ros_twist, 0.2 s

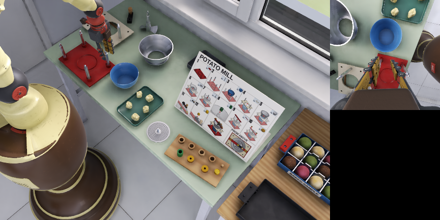R 451 -140 165, 6 0 -100, -98 17 -6, 36. Base. Camera -400 -725 1254, 50 17 -85, 33 -94 0

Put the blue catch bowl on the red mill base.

twist: {linear: {x: -0.187, y: -0.136, z: -0.093}, angular: {x: -0.04, y: -0.29, z: -0.11}}
gripper: {position: 0.036}
cmd_vel: {linear: {x: 0.000, y: 0.000}, angular: {z: 0.00}}
